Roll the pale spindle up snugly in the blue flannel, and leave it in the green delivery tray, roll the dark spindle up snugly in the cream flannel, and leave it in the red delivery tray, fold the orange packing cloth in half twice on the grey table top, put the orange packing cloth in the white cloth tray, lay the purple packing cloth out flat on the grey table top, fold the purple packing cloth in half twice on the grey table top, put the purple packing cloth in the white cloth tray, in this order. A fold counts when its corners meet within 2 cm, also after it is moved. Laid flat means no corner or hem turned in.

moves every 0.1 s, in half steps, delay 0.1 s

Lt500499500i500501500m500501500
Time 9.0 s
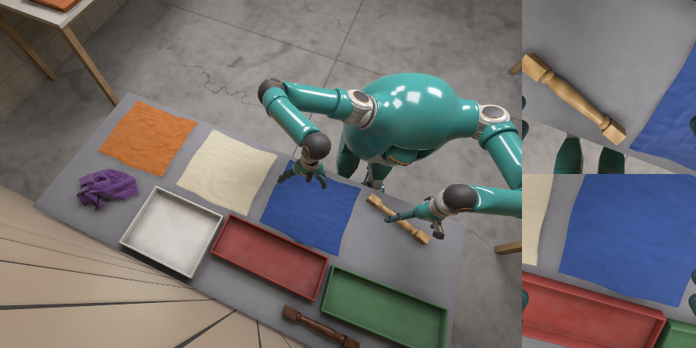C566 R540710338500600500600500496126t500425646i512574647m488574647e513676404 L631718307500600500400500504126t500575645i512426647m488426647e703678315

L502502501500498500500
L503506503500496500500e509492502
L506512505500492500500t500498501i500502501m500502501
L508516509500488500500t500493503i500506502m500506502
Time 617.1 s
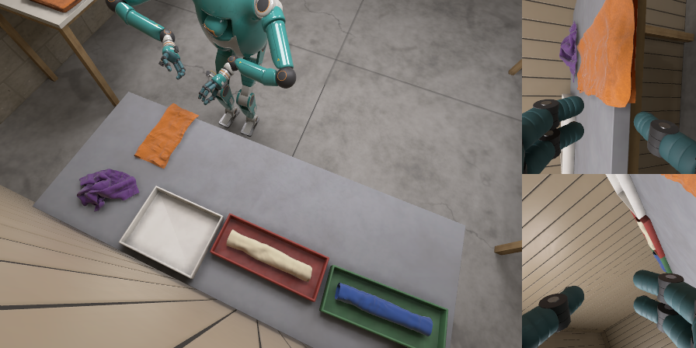C566 R405737483525501403550585514039t500471646i512528647m488528647e328717577 L436767471439530426513595528040t500529646i512472647m488472647e534733477

R464556510518524532500e504514498
R469554513519520531500e503512500
R473552517519516528500e503512500
R475546518517512527500e502510501
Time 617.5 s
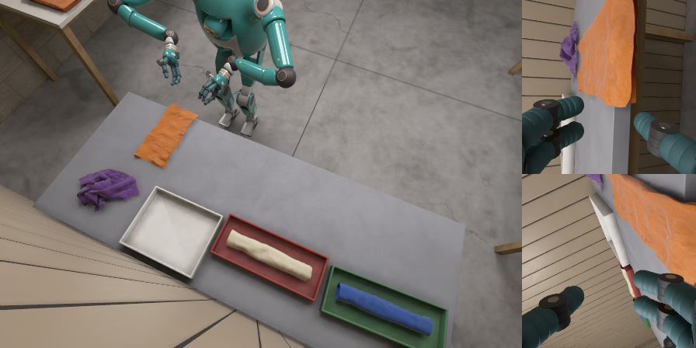C566 R398748485509516402534592518039t500471646i512528647m488528647e329720576 L436767471439530426513595528040t500529646i512472647m488472647e534733477

R479540516517510524500e500508500
R483534515515508520500e501508498
R487526513511506514500e501506498
R491520511510504510500e500504500
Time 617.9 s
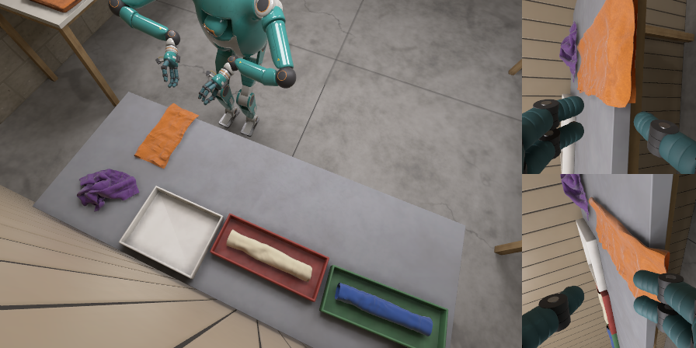C566 R392758490496529404518594528039t500471646i512528647m488528647e330722577 L436768471439530427513595528040t500529646i512472647m488472647e534733477

R495510506507502508500e500502500
R497504503
hold
hold
hold
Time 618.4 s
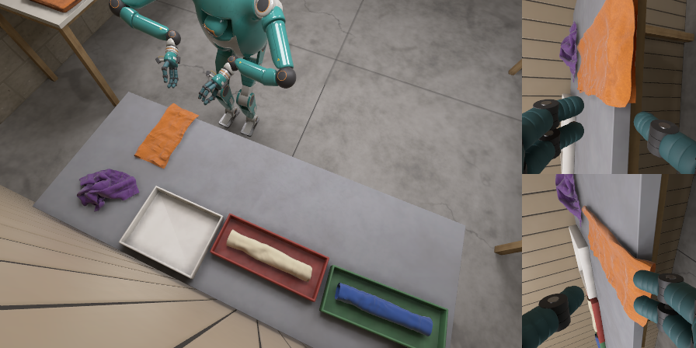C566 R391760491494532406514594531039t500471646i512528647m488528647e330722577 L436768471439530426513595528040t500529646i512472647m488472647e534733477

hold
hold
R501498498
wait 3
R501504498t500499500i500501500m500501500 L498502499
R502508494499502502500t500498500i500502500m500502500 L497504497499500502500t500501500i500499500m500499500
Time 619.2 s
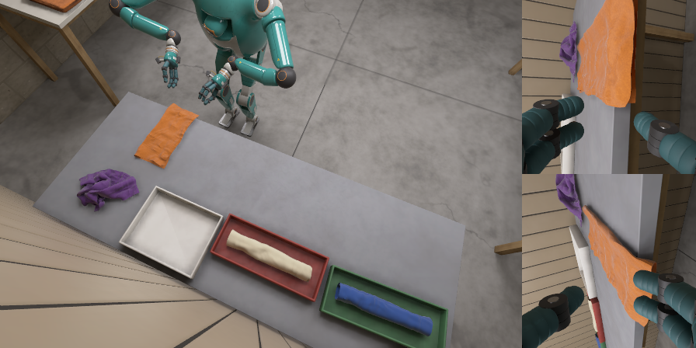C566 R391760491494532405514594531039t500471646i512528647m488528647e330722576 L436768471439530426513595528040t500529646i512472647m488472647e534733477

R505514491496504502500 L494506495496500502500
R507518488495504503500t500498500i500502500m500502500 L492510494496500502500t500503500i500498500m500497500
R510522488495504503500 L491512492494498501500i500498500m500498500
R510522485493506505500t500498500i500503500m500502500 L489514491494498501500t500503500i500497500m500497500
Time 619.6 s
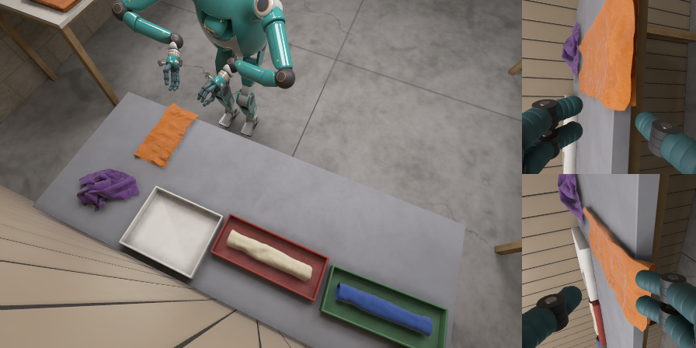C566 R393763489491529405513595528043t500469646i512530647m488530647e332727574 L435769470439527426512596526043t500531646i512471647m488470647e533734477

R511524483493506505500m500502500 L489512491495500503500
R511526483493504505500t500497500i500503500m500503500 L489512491495500503500t500502500i500497500m500497500
R511526483495504503500 L489514491493498502500m500498500
R510524485495506503500t500497500i500502500m500503500 L486514492493498502500t500503500i500497500m500497500
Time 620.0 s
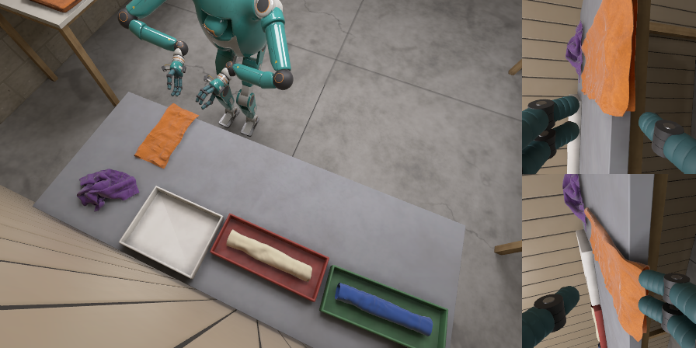C566 R395768485487524404511597523048t500467646i512532647m488532647e336734571 L432772468439523424510597521048t500533646i512468647m488468647e531737478

R511524486492506504500 L488512490495498503500i500498500m500498500
R513524484492506504500t500498500i500503500m500503500 L489512491495500503500t500503500i500497500m500497500
R511524483493506505500t500498500 L489514491493500502500i500498500m500498500e486508501
R511524483495504503500t500498500i500503500m500502500 L489514491493498502500t500502500i500498500m500498500
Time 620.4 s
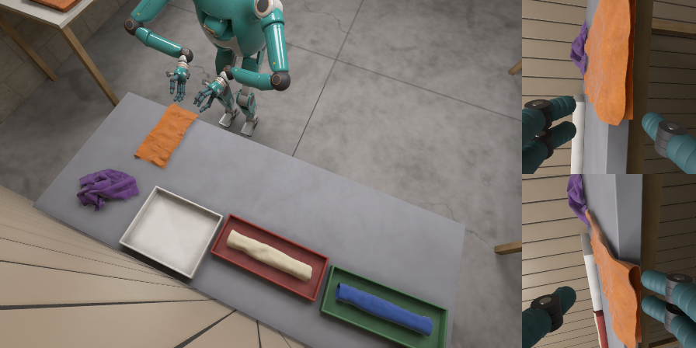C566 R397773482482519403509598517053t500464646i512534647m488535647e342742568 L430775466439518422508598517054t500536646i512465647m488465647e528740479

R511524486495504503500 L489510491496498502500
R509520489495504503500t500498500m500502500 L492510494496500502500i500498500m500498500
R508514491t500499500m500501500 L494508495496500502500m500499500
R503510493499502502500 L495506496i500499500
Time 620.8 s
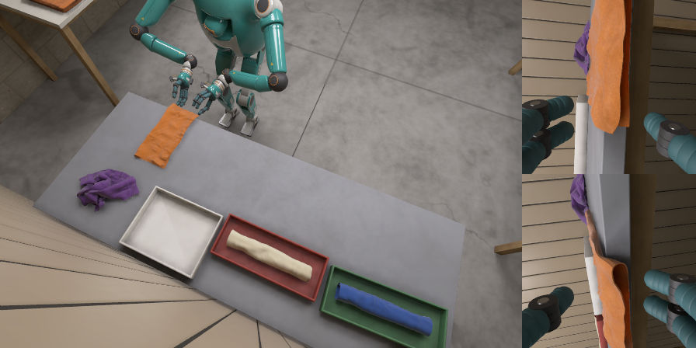C566 R399778479479514403507599513057t500462646i512536647m488536647e347747565 L428777464440514421506599513057t500537646i512464647m488464647e526742480

hold
R500502500
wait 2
R501500498 L498502499
R500500497
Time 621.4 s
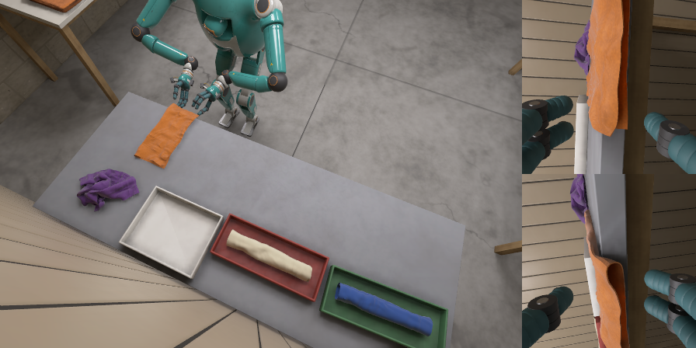C566 R399779478478514403506599513057t500462646i512536647m488536647e348748565 L427777464440514421506599513057t500537646i512463647m488463647e525743480

R498498493 L497500495
R498498490 L495500493
R499500489 L493500492
R499500489e502494488 L493500492
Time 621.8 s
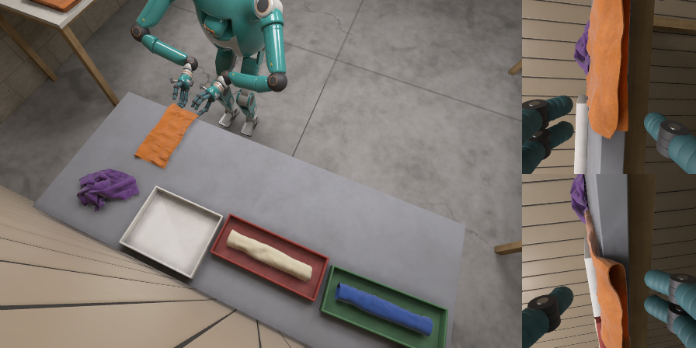C566 R399779477478514403506599513057t500462646i512536647m488536647e348748564 L427777463440514421506599513057t500537646i512463647m488463647e525743480

R499498489e502492488 L493498489
R497498487 L493500489
R499500489 L495500491
R498500490 L493500492
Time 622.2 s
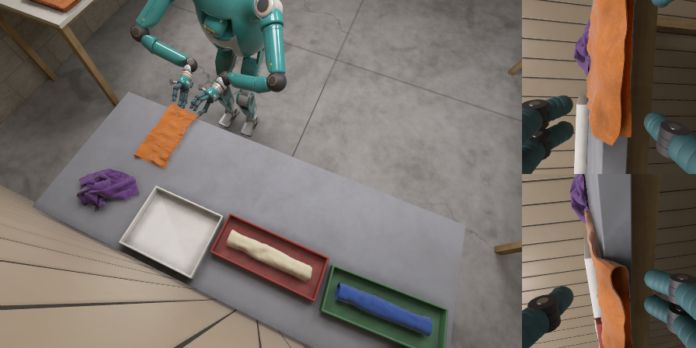C566 R399778474478514403506599513057t500462646i512536647m488536647e349747562 L425777461440514421506599513057t500537646i512463647m488463647e524742479

R499498489 L493500492
R497498487 L493500492500498500500
R497500487 L495500491
R496500489 L493500489e491494495
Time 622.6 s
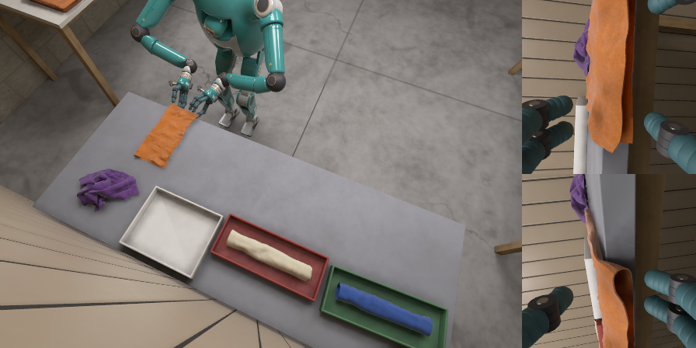C566 R399778472478514403506599513057t500462646i512536647m488536647e349747561 L424777459440514421506599513057t500537646i512463647m488463647e523742479

R499500489 L493500492
R499498489 L493500492
R499498489 L493502492
R498498493 L495502493
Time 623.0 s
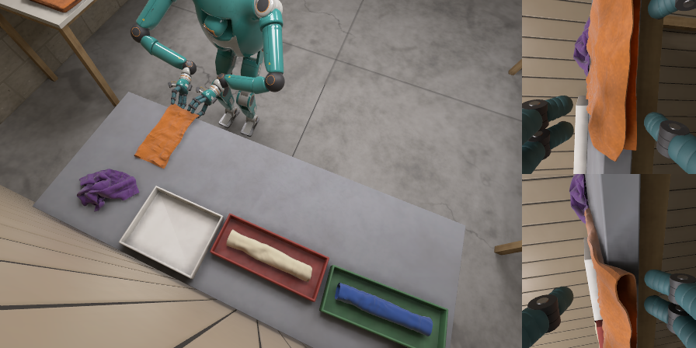C566 R398778469478514403506599513057t500462646i512536647m488536647e350746560 L423777457441514421506599513057t500537646i512463647m488463647e522742479

R499500494 L497500497
L498500499
hold
hold
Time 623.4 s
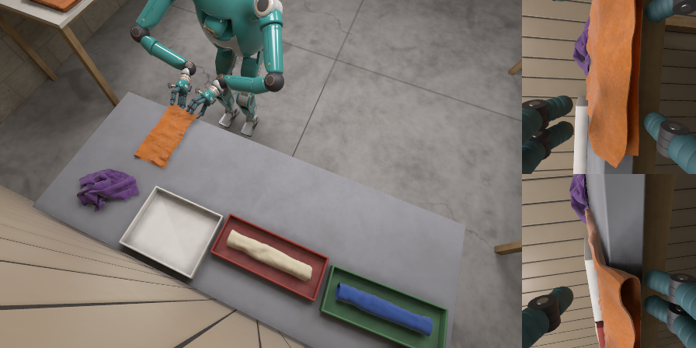C566 R398778468478514403506599513057t500462646i512536647m488536647e350746559 L422778456441514421506599513057t500537646i512463647m488463647e521742478

Rt500501500i500499500m500499500 Li500501500m500501500
hold
Lt500499500
Rt500503500i500498500m500498500 L500498500t500497500i500502500m500502500
R499500502t500507499i500494499m500495499 Lt500493498i500505499m500505499
Rt500503500i500497500m500498500 Lt500497500i500502500m500502500
Rt500499500i500500499 Lt500501500
Rt500500501i500499500 Lt500501500
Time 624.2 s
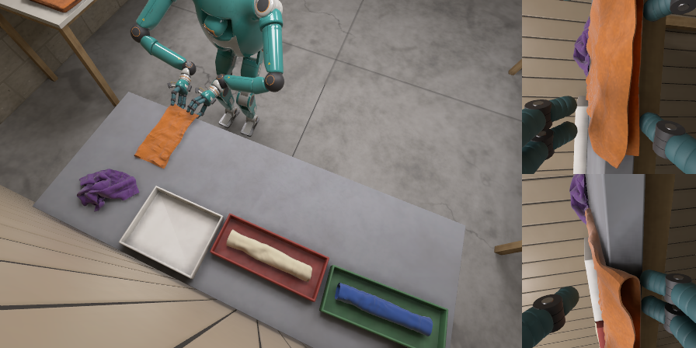C566 R398778468478514403506599513050t500466645i512533646m488534646e350746560 L422777456441514421506599513051t500534645i512466647m488466647e521742478

Rt500504500i500497500m500497500 L502500501t500496500i500503500m500503500
Rt500501500i500500501m500499500 Lt500498500i500503500m500503500
Rt500505499i500496500m500495500 Lt500495499i500504499m500504499
Rt500502500i500497500 L500498500t500498500i500504500m500504500
R502500501t500504499i500497499m500498499 Lt500497500i500502500m500502500
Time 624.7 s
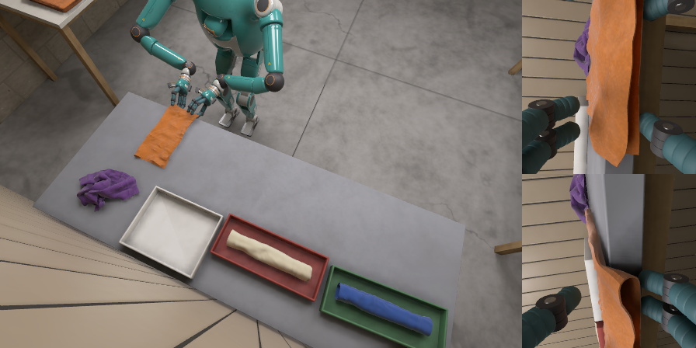C566 R398778468478514403506599513043t500470645i512530647m488531647e350746560 L422777456441514421506599513044t500530645i512469646m488470646e521742478

Rt500500501i500499500m500499500 Lt500493499i500505499m500505499
Rm500499500 Lt500498500i500502500m500502500
Rt500502500i500497500m500496500 Lt500495499i500505499m500505499
Rt500504499i500498500m500498500 Lt500500501i500500501m500500501
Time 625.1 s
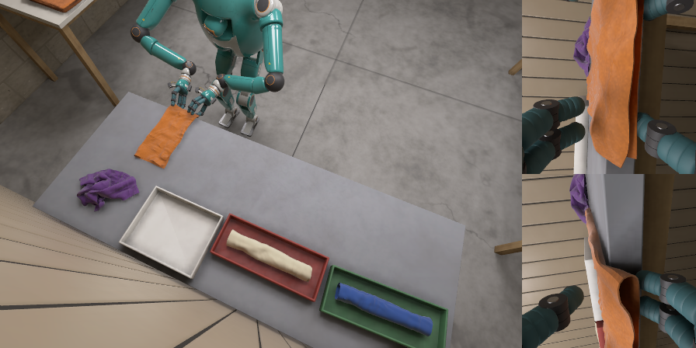C566 R398778469478514403506599513041t500471646i512529647m488529646e350746560 L422777456441514421506599513035t500526645i512473646m488473646e521741478

R499498502t500508498i500494499m500495499 L502498501t500495500i500503500m500503500
Rt500502500i500498500m500499500 Lt500502501i500499501m500499501
R500500500t500505499i500495499m500496499 L500500500i500501500m500500501
Rt500499501i500500501m500501501 Lt500500501
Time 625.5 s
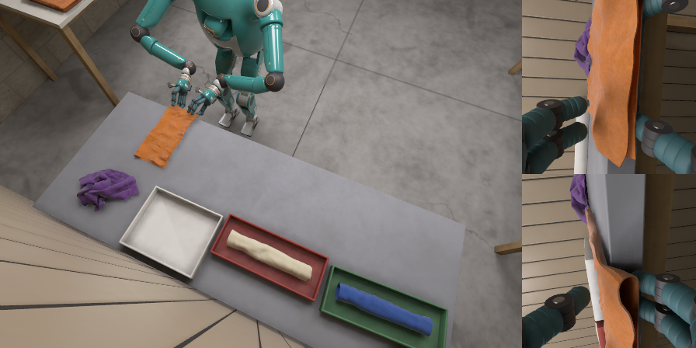C566 R398778469478514403506599513031t500476645i512524646m488525646e350746560 L422777457441514421506599513032t500524645i512474646m488475646e522741478

Rt500500501i500500501m500500501 Lt500498500i500501500m500501500
Rt500504500i500497500m500497500 Lt500493498i500504499m500505498
Rt500502500i500498500m500499500 Lt500497499i500501500m500503499
L502498501t500495498i500504499m500505499
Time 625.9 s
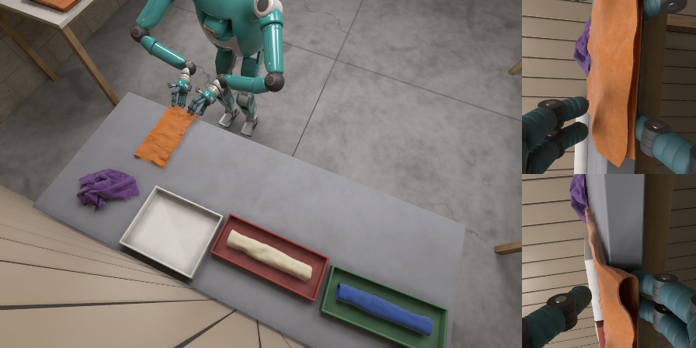C566 R398778469478514403506599513027t500479645i512523647m488524646e350746560 L422777457441514421506599513027t500521645i512476646m488477646e521741478

Rt500501500i500499500m500499500 Lt500502501i500499501m500499501
R500498503t500504499i500496499m500497499 Lt500498500i500502500m500502500
Rt500500501i500498500m500496500 Lt500501502i500503501m500502501
Rt500502500i500497500m500498500 Lt500498500i500502500m500502500
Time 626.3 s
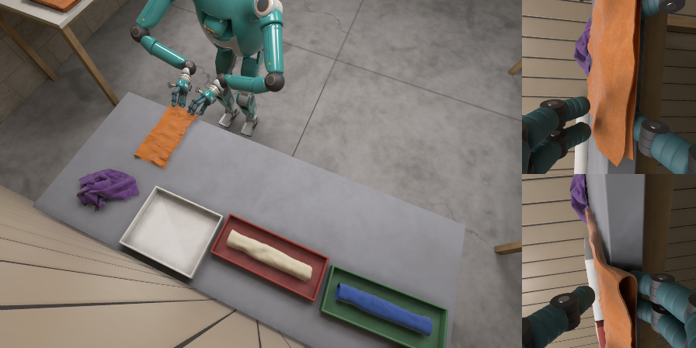C566 R398778469478514403506599513023t500481645i512520646m488522646e350746560 L422777457441514421506599513025t500520645i512477646m488478646e522741478

Rt500507498i500495499m500495499 Lt500493498i500506499m500506499
Rt500501500i500499500m500500501 Lt500499500i500501500m500501500
Rt500499500m500500501
Rt500502500i500498500m500498500 Lt500497499i500503499m500503499
Rt500499501i500499501m500497500 Lt500499500i500501500m500501500
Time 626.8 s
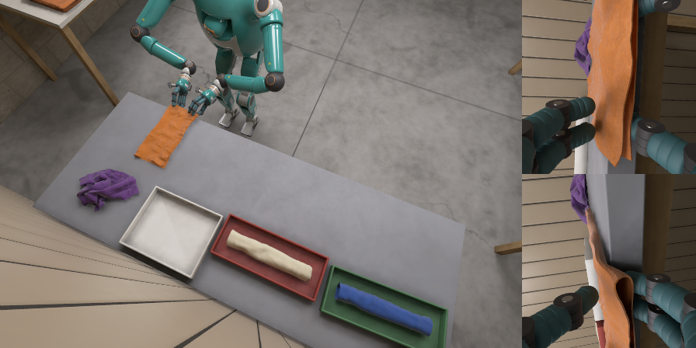C566 R398778469478514403506599513019t500483645i512518646m488520647e349746560 L422777457441514421506599513019t500518645i512481646m488482646e522741478

Rt500502499i500498499m500497499 Lt500495499i500504499m500504499
Rt500501501i500497500m500497500 L502498501t500500501i500503501m500503501
Rt500502499i500498499 L502498501500502500500t500502501i500499501m500499501
Rt500506498i500495499m500495499 Lt500498500i500502500m500502500
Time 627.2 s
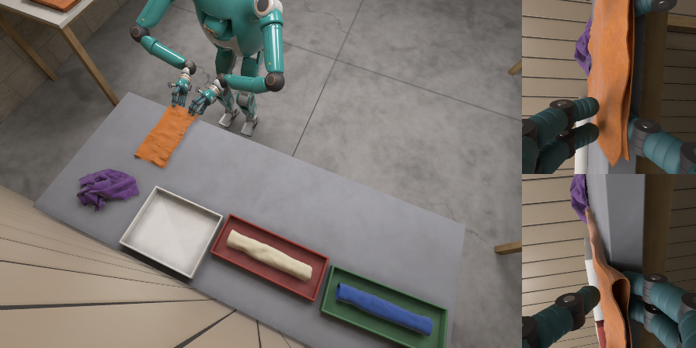C566 R398778469478514403506599513014t500485645i512515646m488516646e349746560 L422776457441514421506599513013t500515645i512484646m488485646e522741478

Rt500501500i500500501m500499500 Lt500501501i500501500m500500501
Rt500504499i500497499m500497499 Lt500496499i500504499m500504499
R500500503t500500502i500498501m500498501 Lt500498501i500503500m500503500
R500500503497500500500t500500501i500499500m500499500 L500498500t500498499m500503499
Rt500504499i500495499m500495499 Lt500494497i500505498m500505498
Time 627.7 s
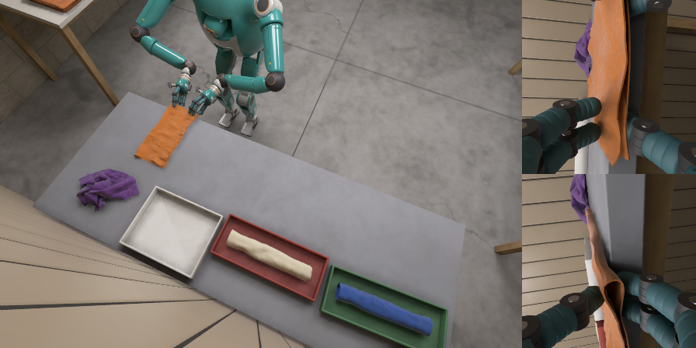C566 R398778469478514403506599513008t500488644i512513646m488513646e349746560 L422776457440514421506599513010t500514645i512486646m488486646e522741478

R500500500500500500500t500501500i500499500m500499500 Lt500498500i500501500m500501500
Rt500505498i500496499m500496499 Lt500495499i500503499m500503499
Rt500502501i500497501m500497501 Lt500500502i500502501m500502501
Lt500498501
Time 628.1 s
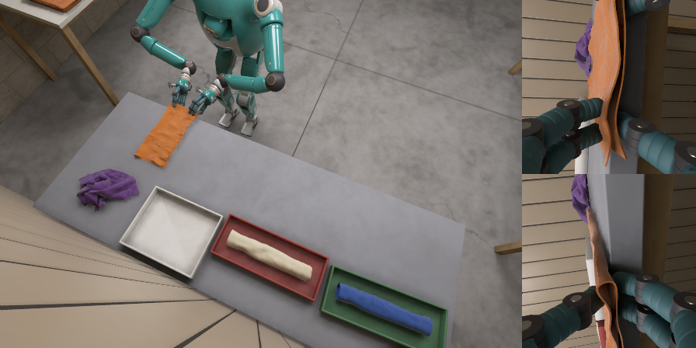C566 R398778469478513403506599512003t500490644i512510646m488511646e350746560 L422776457440514421506599513003t500510644i512489646m488490646e522741478

Rt500502502i500497501m500497501 L502500501t500498501i500503501m500503501
Rt500504500i500495500m500495500 Lt500496501i500504501m500504501
Rt500505500i500494500m500494500 Lt500496500i500505500m500505500
Ri500493499m500493499 Lt500494499i500506499m500507499
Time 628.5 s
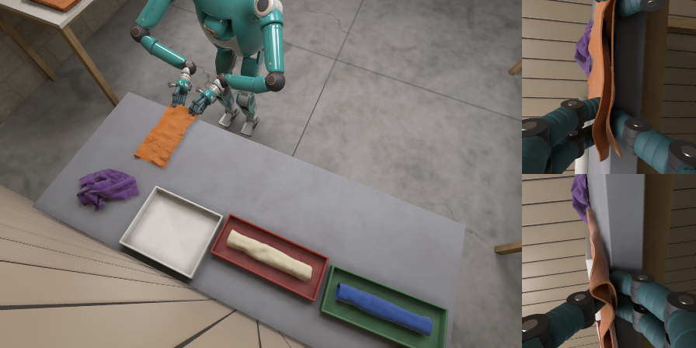C566 R398778469478513403506599512000t500492646i512508647m488509648e349746560 L423776457440514421506599513000t500508646i512491647m488491647e522741478

Rt500502499i500493499m500492499 Lt500498499i500508499m500508499
Rt500509496i500492496m500492496
Rt500513494i500490495m500490495 Lt500493497i500505497m500506497
Rt500514494i500490495m500490495 Lt500486494i500508495m500509495
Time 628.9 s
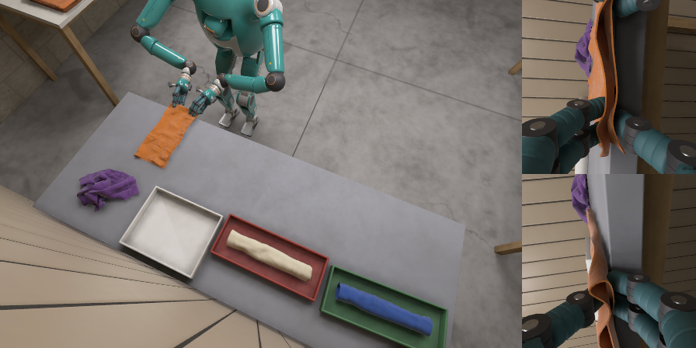C566 R398778470478513403506599512000t500490647i512506648m488507649e349746560 L423776457440514421506599513000t500510647i512494648m488494649e522741478

Lt500482492i500512494m500513494
Lt500482492i500513494m500514494
L500500500
R500500500
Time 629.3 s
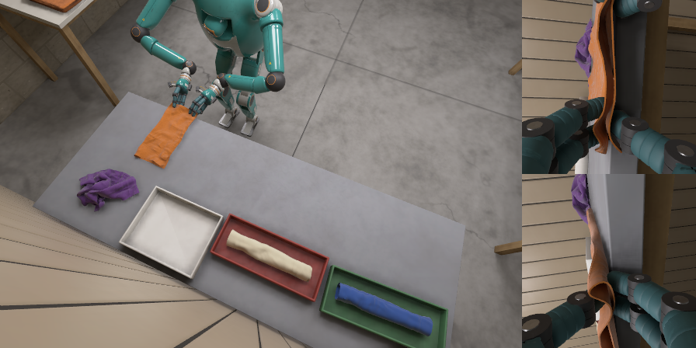C566 R398778469478513403506599512000t500491647i512506648m488507648e350746560 L422776457440514421506599513000t500506646i512493648m488493648e522741478

hold
hold
Rt500511496i500492497m500491497
hold
Rm500491496
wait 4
R500498500 L500498500
R500496500 L500496500
R500492500501500498500i500491496 L500494500
R500490500503500500500 L499492502501500498500
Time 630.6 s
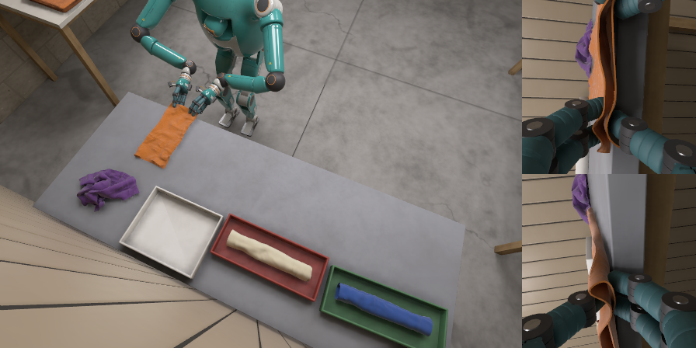C566 R398777469478513403506599512000t500491647i512506648m488508648e350746560 L422776457440514421506599513000t500506646i512493648m488493648e522741478

R502490501503500500500 L500490503
R502490501503500500500 L500488503503500500500
R502488501503500500500 L500488500
R500490500 L499490502501500498500e495488493
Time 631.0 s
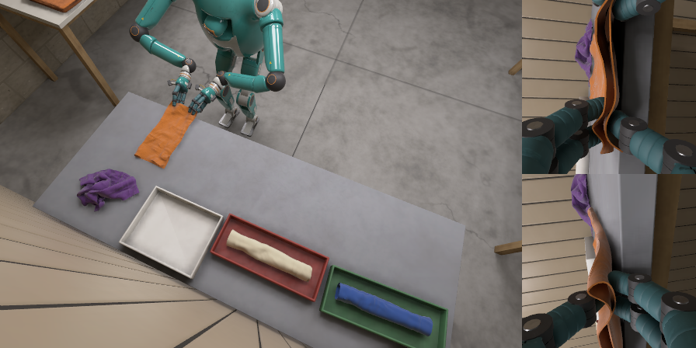C566 R398775470478515404506599514000t500491647i512506648m488508648e349745560 L422774458440515421507599514000t500506646i512493648m488493648e523740478

R500492500501500498500 L499494502501500498500
R500494500501500498500 L499496502
L500496500
hold
